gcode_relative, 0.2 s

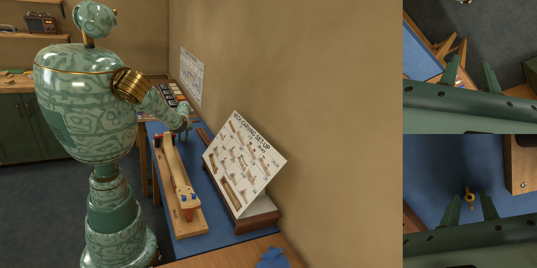R 486 -116 883, 0 -1 -100, -78 62 0, 34. L 299 307 1077, 0 0 -100, -21 98 0, 37. Base. Camera -469 -875 1656, 72 47 -51, 58 -81 8

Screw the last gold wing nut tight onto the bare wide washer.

T1 G91 G1 X0.3 Y0.3 Z-6.0
